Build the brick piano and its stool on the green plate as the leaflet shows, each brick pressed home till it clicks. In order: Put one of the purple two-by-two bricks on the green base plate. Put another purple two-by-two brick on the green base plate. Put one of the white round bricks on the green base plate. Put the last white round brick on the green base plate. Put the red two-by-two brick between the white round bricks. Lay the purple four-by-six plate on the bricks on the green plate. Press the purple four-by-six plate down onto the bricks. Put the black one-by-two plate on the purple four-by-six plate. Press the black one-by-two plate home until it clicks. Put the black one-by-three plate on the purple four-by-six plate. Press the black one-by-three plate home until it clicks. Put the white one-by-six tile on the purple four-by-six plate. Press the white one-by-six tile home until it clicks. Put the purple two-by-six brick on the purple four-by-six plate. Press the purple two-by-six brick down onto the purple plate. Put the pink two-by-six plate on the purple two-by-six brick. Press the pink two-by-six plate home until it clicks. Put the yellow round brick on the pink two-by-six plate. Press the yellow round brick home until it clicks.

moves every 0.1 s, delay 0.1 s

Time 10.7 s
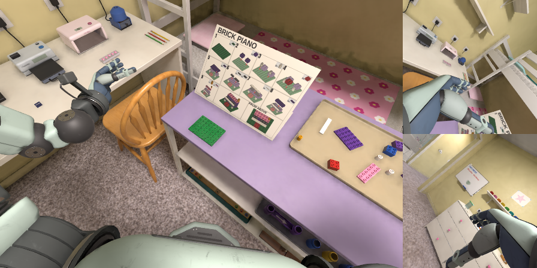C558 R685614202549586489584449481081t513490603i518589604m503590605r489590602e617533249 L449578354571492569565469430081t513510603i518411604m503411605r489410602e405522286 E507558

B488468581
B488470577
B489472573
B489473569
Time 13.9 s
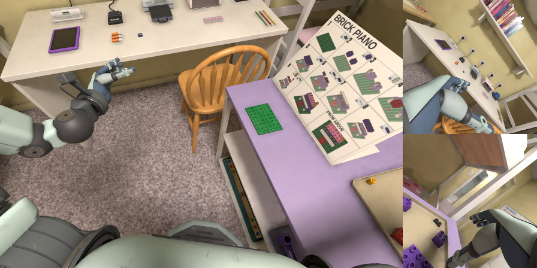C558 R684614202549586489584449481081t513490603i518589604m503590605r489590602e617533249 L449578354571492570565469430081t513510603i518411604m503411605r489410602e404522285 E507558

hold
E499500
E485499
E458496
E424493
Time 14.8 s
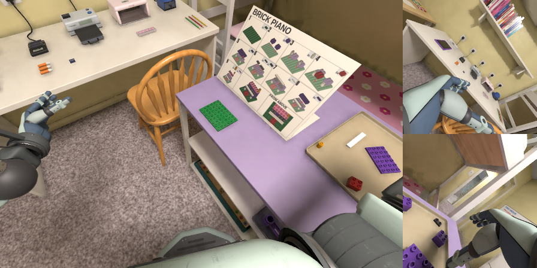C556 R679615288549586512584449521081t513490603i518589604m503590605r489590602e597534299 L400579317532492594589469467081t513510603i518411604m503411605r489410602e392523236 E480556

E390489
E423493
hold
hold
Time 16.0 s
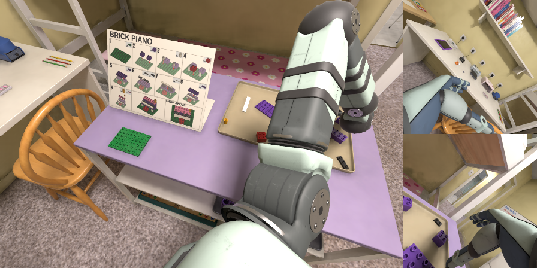C553 R632615364538586534564449558081t513490603i518589604m503590605r489590602e555535336 L373579260484492598594469512081t513510603i518411604m503411605r489410602e403523184 E453553

Ri502500500m502500500r501447476
Rr502454458
Rr501476461
hold
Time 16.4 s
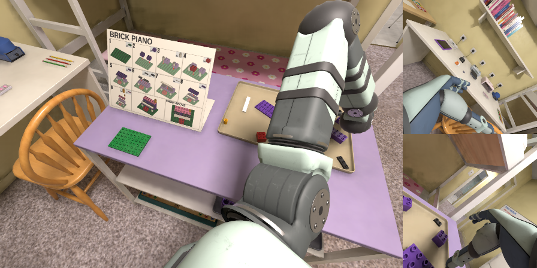C553 R632615364538586534564449558081t513490603i520589604m505590605r491535572e555535336 L373579260484492598594469512081t513510603i518411604m503411605r489410602e403523184 E453553

Rr501499493
Rr501500495
R500495501t500503501i500494501m500497500
R498487503500502501500t500507501i500490501m500493500
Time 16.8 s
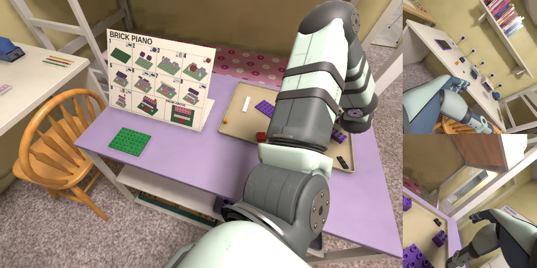C553 R632615364538586534564450558081t513489603i520589604m505590605r492533557e555534336 L373579260484492598594469512081t513510603i518411604m503411605r489410602e403523184 E453553

R495485509500505504500t500510501i500488501m500490500
R492491517500509507500t500511500i500489500m500489500
R491498522500513509500t500511500i500490500m500489500
R491502521499515510500t500511500i500491500m500489500
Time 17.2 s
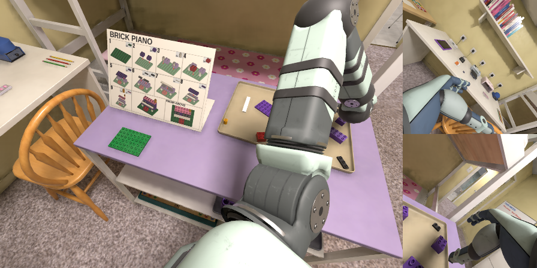C553 R631611369535588531571453553066t513499605i520576606m505580605r492533556e551530335 L373580260484492598594469512081t513510603i518411604m503411605r489410602e403523184 E453553

R492504519498515510500t500506500i500496500m500493500
R493505518497515510500t500506500i500497500m500495500 L501499499
R493505517497515510500t500504500i500498500m500498500
R493504517497515510500t501519497i499490498m500491498r500500498
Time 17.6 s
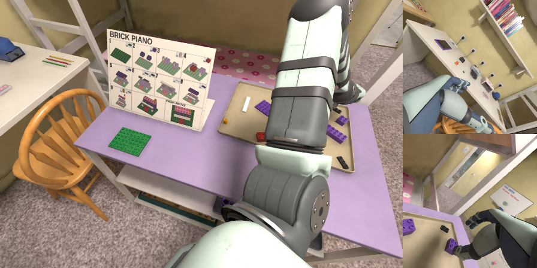C553 R626614378526594521588468535046t513510604i520568606m505569605r492533556e548529335 L373579260484492598594469512081t513510603i518411604m503411605r489410602e403523184 E453553

R493504517496514511500t500501500i500499500m500498500r499500500
R493505517495514511500
R492506518495514511500t499492501r500500501
R492506520496514510500
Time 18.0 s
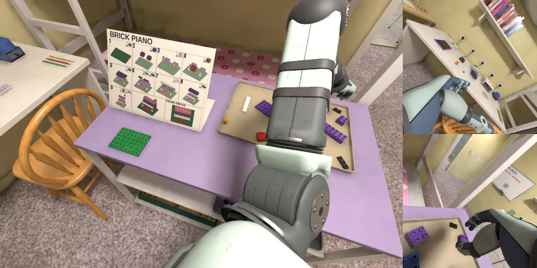C553 R623616385515598510597484517039t513514604i520565605m505566605r491533556e550533337 L373579260484492598594469512081t513510603i518411604m503411605r489410602e403523184 E453553

R491507521495513510500t500499500
R492508520495511509500
R493510515495508507500
R495512509497504504500
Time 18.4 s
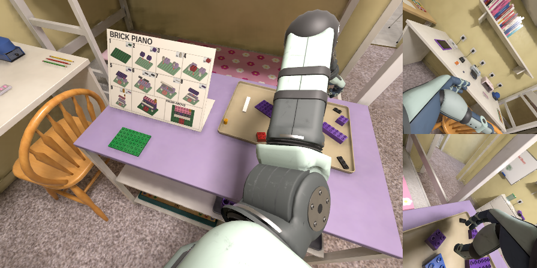C553 R619619393503600503600497501042t513512604i520566606m505567605r492533556e552541340 L373579260485492598594469512081t513510603i518411604m503411605r489410602e403523184 E453553

R497512505
R499508502
R500504500
hold
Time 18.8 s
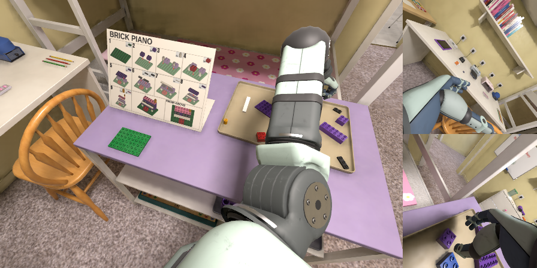C553 R618625396500600500600500498042t513512604i520566606m505567605r492533556e553548342 L373579260484492598594469512081t513510603i518411604m503411605r489410602e403523184 E453553

hold
hold
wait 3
R497510504500499500500
R495519508500498500500
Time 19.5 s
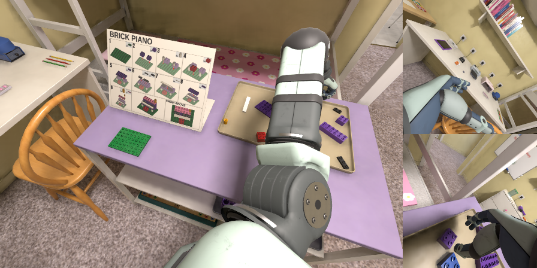C553 R617626397500600500600500498042t513512604i520566606m505567605r492533556e553549343 L373579260484492598594469512081t513510603i518411604m503411605r489410602e403523184 E453553

R497521506
R499516502501499500500
R500512499
R500511498
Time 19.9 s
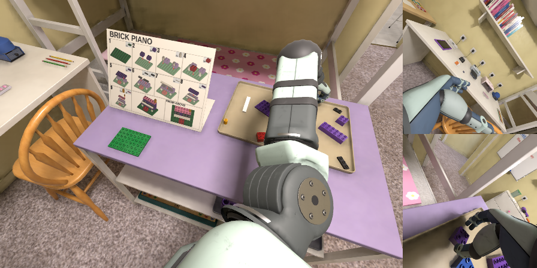C553 R616634399500600500600500500042t513512604i520566606m505567605r492533556e554555344 L373579260484492598594469512081t513510603i518411604m503411605r489410602e403523183 E453553

R500509498
R500506499
R499504499
R500504499
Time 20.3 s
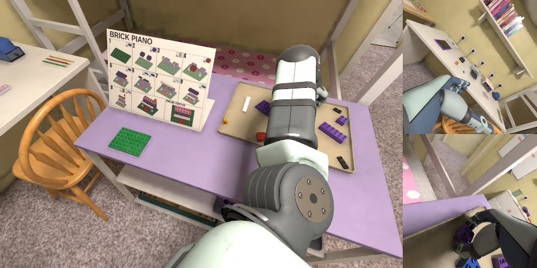C553 R616638399500600500600500500042t513512604i520566606m505567605r492533556e554558344 L373579260484492598594469512081t513510603i518411604m503411605r489410602e403523184 E453553

hold
hold
hold
R500496499
R500492498i501501500
